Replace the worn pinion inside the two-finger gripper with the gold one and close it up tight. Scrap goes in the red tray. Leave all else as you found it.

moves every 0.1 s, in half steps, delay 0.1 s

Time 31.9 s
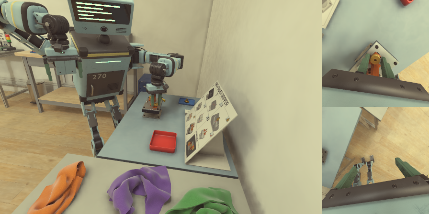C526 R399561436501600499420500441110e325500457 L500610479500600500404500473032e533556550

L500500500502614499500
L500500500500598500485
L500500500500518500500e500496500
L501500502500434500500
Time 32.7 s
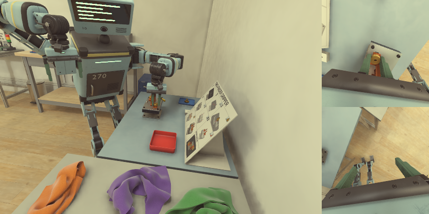C526 R399561436500600499420500441110e325500457 L500609479500600500401500490025e533555550

L500500500500388500500
L500500500500388500500e500498500
L500500500500386500500
L500500500500386500500
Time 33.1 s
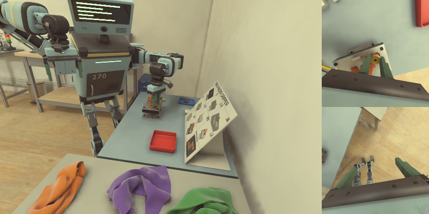C526 R399561436500600499420500441110e325500457 L500609479500600500443500418025e533555550

L500500500498438501510
L500500500498528501507e500494500
L500500500500592500500
L500500500500612500500
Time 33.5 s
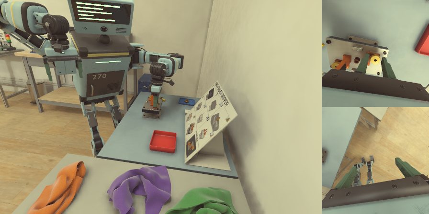C526 R399561436500600499420500441110e325500457 L500609479500600500477500403034e533555550

L500500500500614500500e500500500
L500500500499612498500
L500500500499614498500
L500500500502614499500e500498500
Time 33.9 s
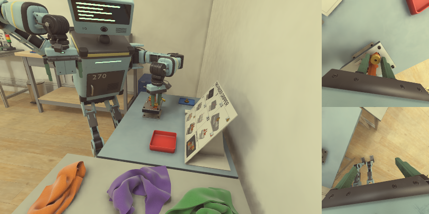C526 R399561436501600499420500441110e325500457 L500609479500600499412500453032e533555550

L500500500502614499500
L500500500500614500500
L500500500500598500485
L500500500500518500500e500496500
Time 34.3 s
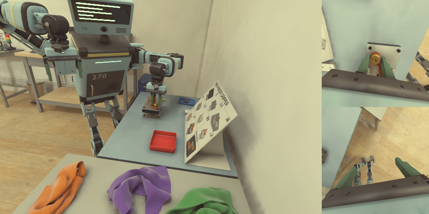C526 R399561436501600499420500441110e325500457 L500609479500600500407500536032e533556550

L500500500500434500500
L500500500500394500500
L500500500500388500500e500496500
L500500500500386500500
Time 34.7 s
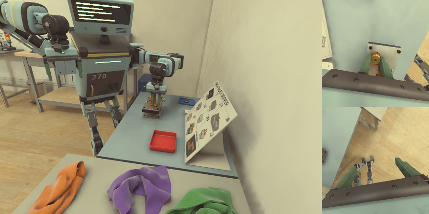C526 R399561436501600499420500441110e325500457 L500609479500600500401500511026e533556550

L500500500500386500500
L500500500500386500500e500498500
L500500500500386500500
L500500500500386500500
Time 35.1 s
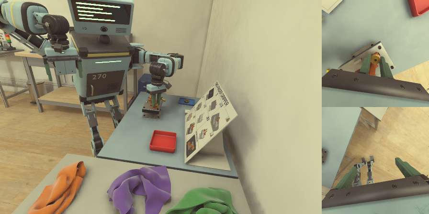C526 R399561436501600499420500441110e325500457 L500609479500600500427500432026e533555550

L500500500498386501500e500498500
L500500500498438501510
L500500500500528500506
L500500500500592500500
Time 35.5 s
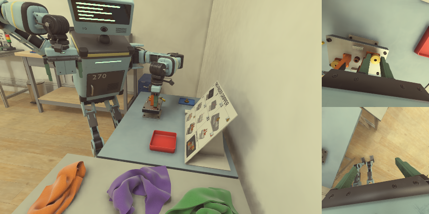C526 R399561436500600499420500441110e325500457 L500609479500600500489500401034e533555550

L500500500500612500500e500498500
L500500500500614500500
L500500500500614500500
L500500500500614500500e500500500
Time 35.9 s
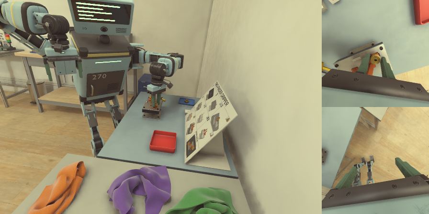C526 R399561436501600499420500441110e325500457 L500609479500600500431500427032e533555550

L500500500500614500500
L500500500499614498500
L500500500499612498500e500498500
L500500500500598500485
